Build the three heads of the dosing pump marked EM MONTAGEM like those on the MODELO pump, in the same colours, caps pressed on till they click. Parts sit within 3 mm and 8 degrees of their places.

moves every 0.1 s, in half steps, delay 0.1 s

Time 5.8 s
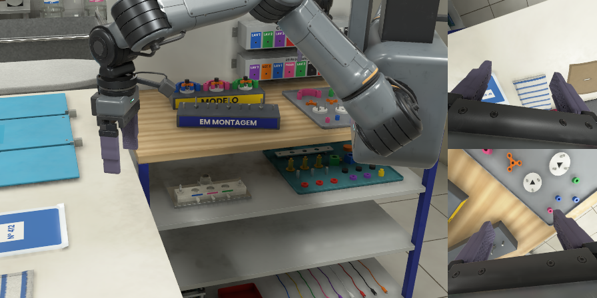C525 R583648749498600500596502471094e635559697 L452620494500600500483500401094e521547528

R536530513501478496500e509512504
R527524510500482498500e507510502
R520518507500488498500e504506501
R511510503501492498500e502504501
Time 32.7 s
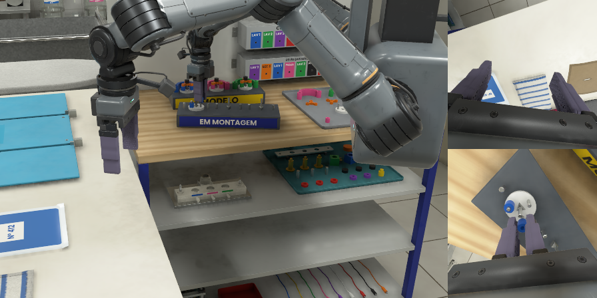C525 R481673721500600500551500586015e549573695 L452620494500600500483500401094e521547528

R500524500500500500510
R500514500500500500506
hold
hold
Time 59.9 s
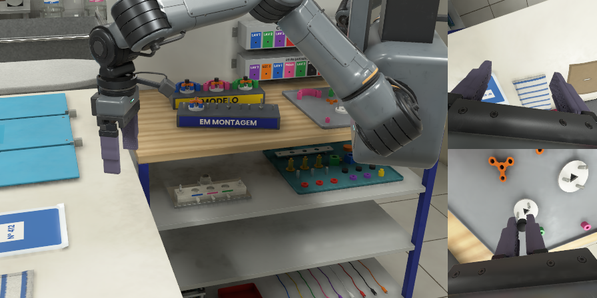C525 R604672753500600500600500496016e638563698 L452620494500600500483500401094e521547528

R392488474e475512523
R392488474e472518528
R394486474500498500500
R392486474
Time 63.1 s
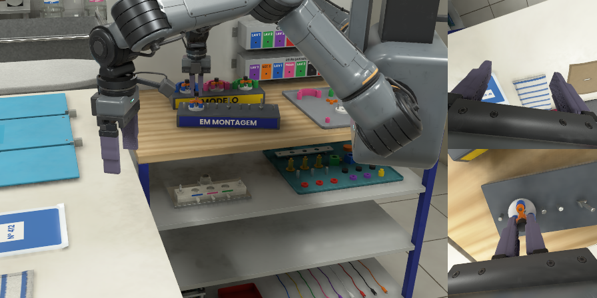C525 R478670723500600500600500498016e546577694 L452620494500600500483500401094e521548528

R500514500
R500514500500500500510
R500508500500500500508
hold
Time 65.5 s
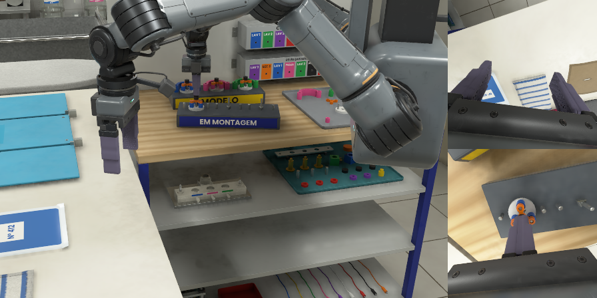C525 R478668723500600500600500498000e547576693 L452620494500600500483500401094e521548528

R500512500
hold
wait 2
R500510500
R500516500
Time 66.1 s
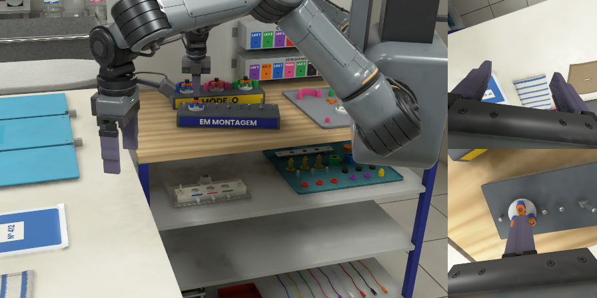C525 R478669723500600500600500498000e547576694 L452620494500600500483500401094e521548528

R500520500
R500522500
R500522500
hold
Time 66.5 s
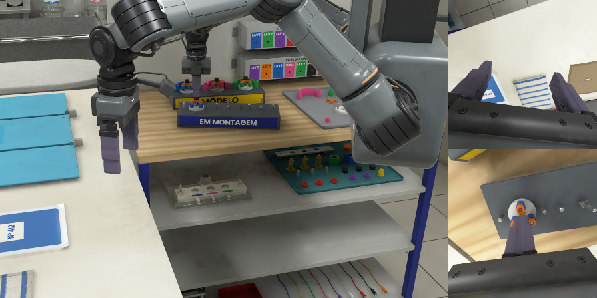C525 R478670723500600500600500498000e546577694 L452620494500600500483500401094e521548528

hold
R500510500
R500496500
R502480500
R507466504
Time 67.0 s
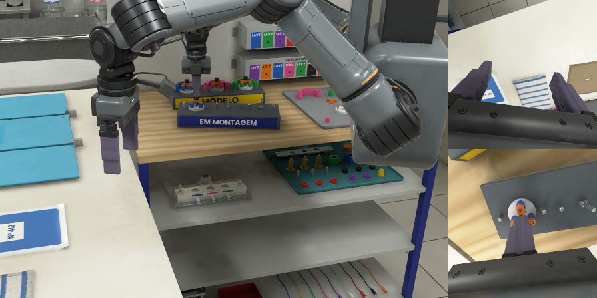C525 R478668723500600500600500499000e547576693 L452620494500600500483500401094e521548528

R539474523
R574490541502496501540
R595502550504494501540
R595504550504496499540
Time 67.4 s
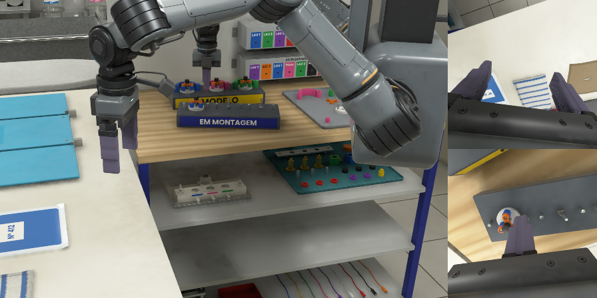C525 R492665730499600502600501501000e560570700 L452620494500600500483500401094e521548528

R593506548504496499540
R593506548504494499540e583502541
R595506550504494499540e584508536
R595508550504496499540
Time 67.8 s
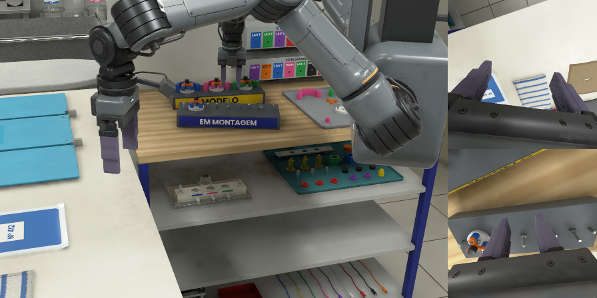C525 R513666741499600505600500505055e578570709 L452620494500600500483500401094e521547528

R593508550504496499537
R593508550504494501500
R593510550504494501500
R595512548504496499500
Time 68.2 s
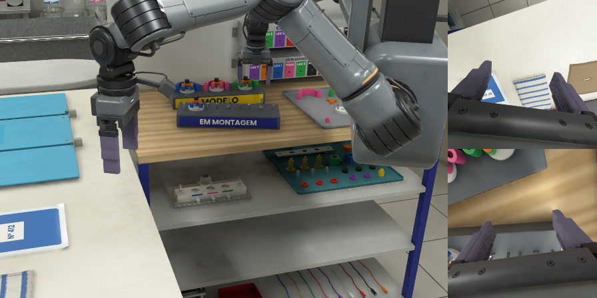C525 R534668752499600508600501509092e597574714 L452620494500600500483500401094e521548528

R593510548504496499500
R591510549506496499500e561496495
R593510550506496499500e553488490
R595510550504496499500e548486488
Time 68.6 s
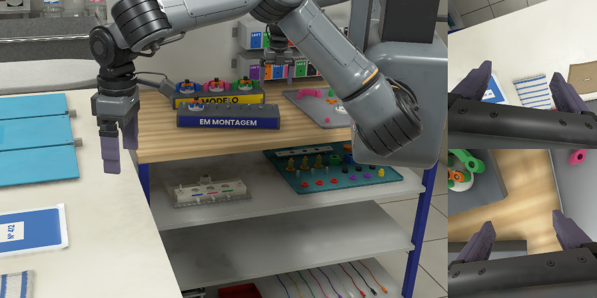C525 R554670763499599511599500512092e611574713 L452620494500600500483500401094e521547528

R595510550504494501500e544486487
R595512550504494501500
R593510550504496501500
R593512550504496499500
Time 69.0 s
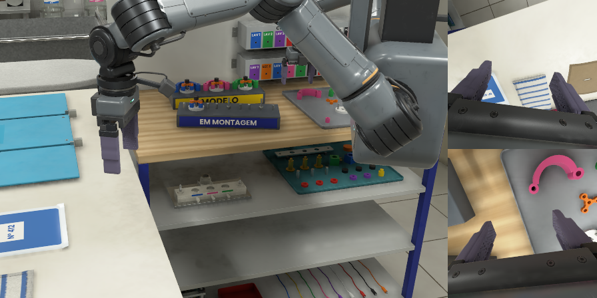C525 R575673774497599514599500516092e620571711 L452620494500600500483500401094e521547528

R593510550504496499500
R593510548504496501500
R593510548504494501500
R593510548504494501500
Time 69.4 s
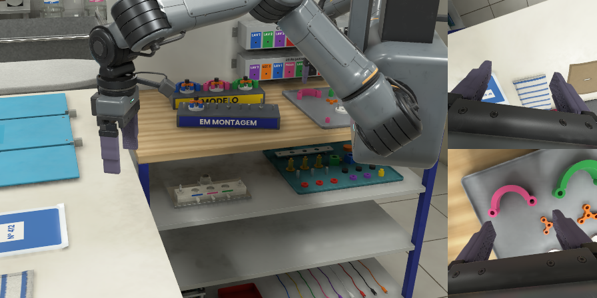C525 R596675785496599516598500520092e624572710 L452620494500600500483500401094e521547528

R593510550504496501500
R593512550506496500500
R591512549506494500500
R593510548504494501500
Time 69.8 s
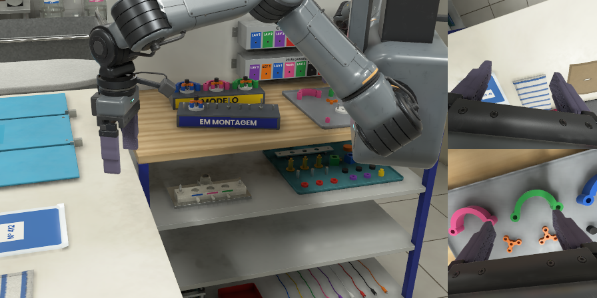C525 R614677794495598519597500523092e627575710 L452620494500600500483500401094e521547528

R593510550504496501500
R593510550504496501500
R593512548504496501500
R588512546
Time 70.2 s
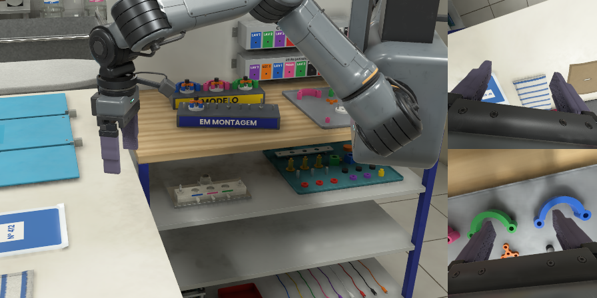C525 R637680807493597522596501528092e628589714 L452620494500600500483500401094e521547528

R567508535502498500500
R541504523502498500500
R520502513
hold
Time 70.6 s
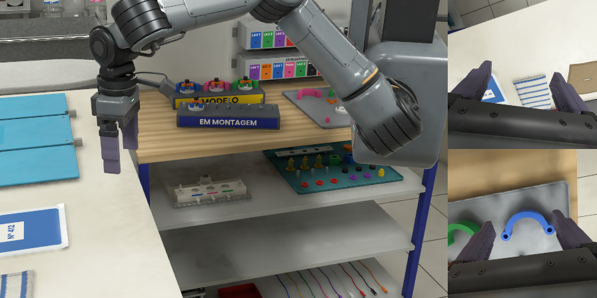C525 R647681812493597522596501529092e628602717 L452620494500600500483500401094e521547528

hold
hold
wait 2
R502512500
R502522500
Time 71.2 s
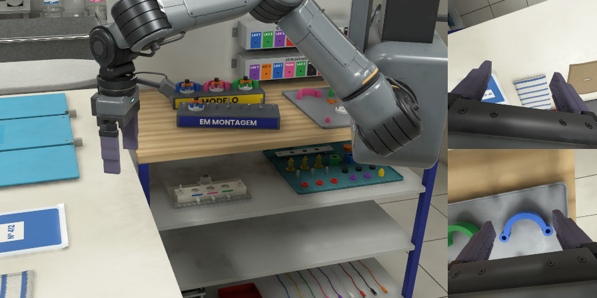C525 R648681812493597523596500529092e628603717 L452620494500600500483500401094e521547528

R500526500
R500524500
R498524500
R500520502
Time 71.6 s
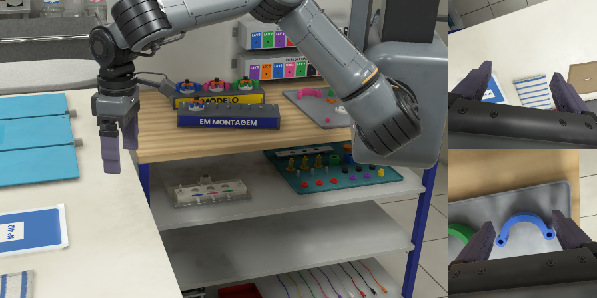C525 R648687812493597523596500529092e627607717 L452620494500600500483500401094e521547528

R500512502
R500504500
hold
R500500500502500500481
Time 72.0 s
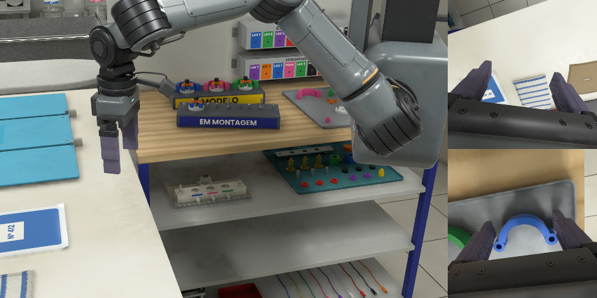C525 R648689812493597523596500529092e627609717 L452620494500600500483500401094e521547528

hold
hold
hold
hold
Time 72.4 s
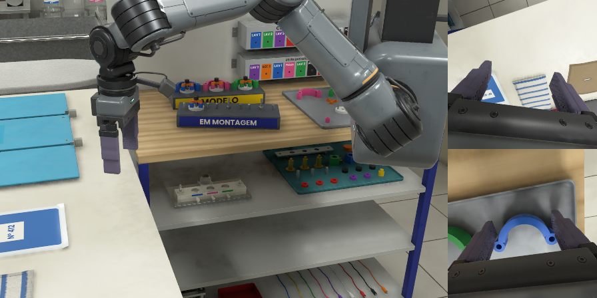C525 R648689812493597523596500529079e628608717 L452620494500600500483500401094e521547528

hold
hold
R500498500500500500493
R500498500500500500504
hold
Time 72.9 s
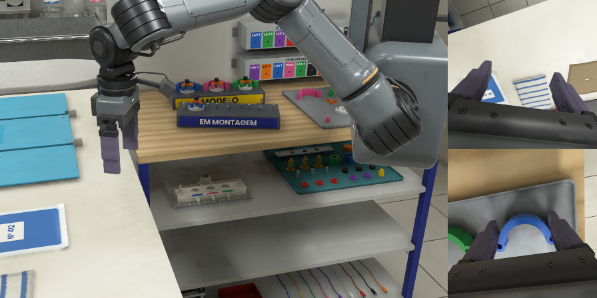C525 R647689812493597524596500529078e628607717 L452620494500600500483500401094e521547528

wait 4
R502482500
R500464500
R493456496
R479456491
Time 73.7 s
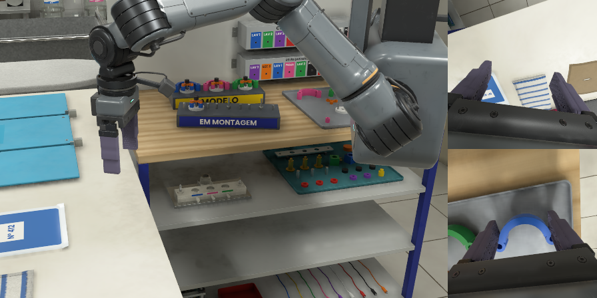C525 R648684812493597524596500529078e628601716 L452620494500600500483500401094e521547528

R474452488
R456460480498502500500
R427476465498504500500
R406486454500506500500e506426476
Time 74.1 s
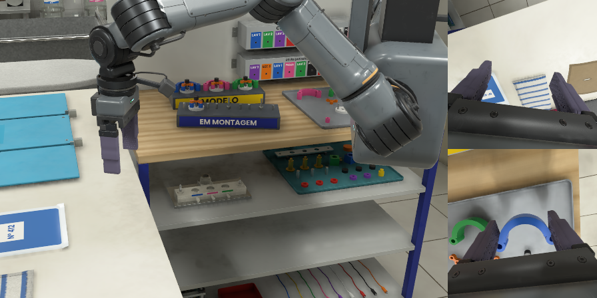C525 R642675809494597524596500528078e628590714 L452620494500600500483500401094e521547528

R401486451500506502500
R401488453499504502500
R403488453498504500500
R403488453498506500500
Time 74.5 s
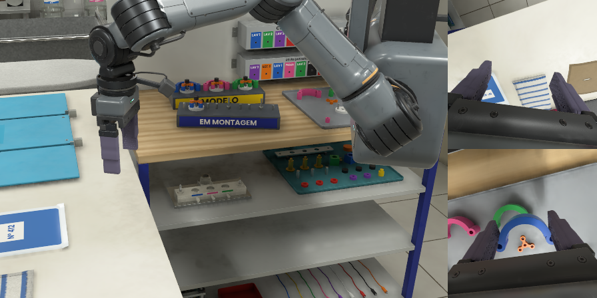C525 R618672798495597524597500524078e629573709 L452620494500600500483500401094e521547528

R403488453
R403490453498504500500
R404488455500506500500
R404488455500506500500
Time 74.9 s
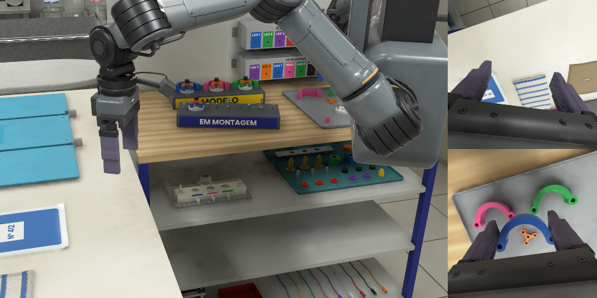C525 R596669787496597524598500520078e626568707 L452620494500600500483500401094e521547528

R403488453500506500500
R403488453
R405488452498504500500
R406488454498506500500
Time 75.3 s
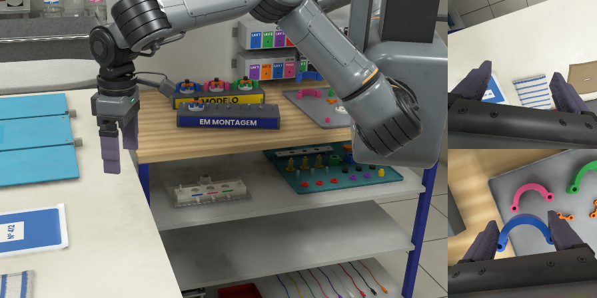C525 R575667777497597524599499516078e621567708 L452620494500600500483500401094e521547528

R404488455500506502500
R401490453500504502500
R403492453500506500500
R403494453
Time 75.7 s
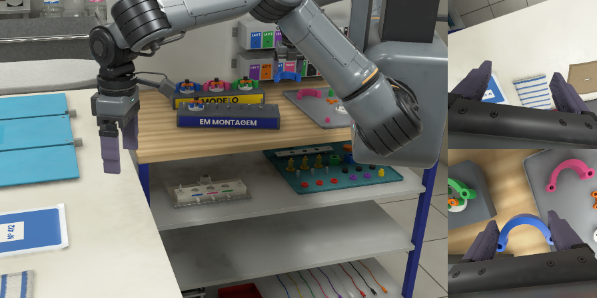C525 R554664767497597525599500512078e611569711 L452620494500600500483500401094e521547528

R403494453498504500500
R403496453498506500500
R402496455500506500500
R399498454500504502500
